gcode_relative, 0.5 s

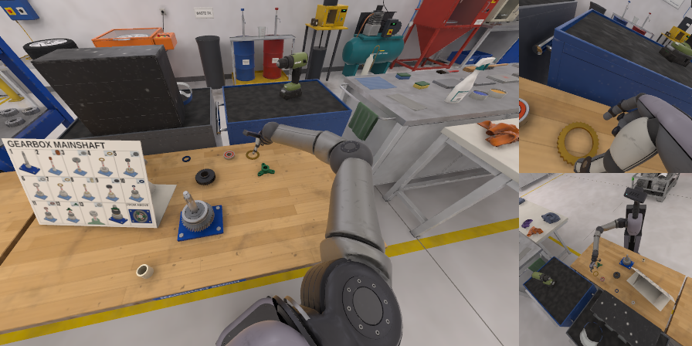R 641 -395 62, 28 28 -92, 71 -71 0, 41, tips 13 2 104, 13 75 105, 5 36 62, -8 34 56. Base. Head -35 48. Camera 116 -48 580, 55 -38 -74, -58 -82 0

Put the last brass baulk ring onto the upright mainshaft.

G91 G1 X12.4 Y6.2 Z-28.9 A0.0 B0.0 C0.0 S37.5
M100 (thumb) 0.0 0.1 -0.5
M100 (index) 0.0 2.7 -0.4
M100 (ring) 0.1 0.0 0.1
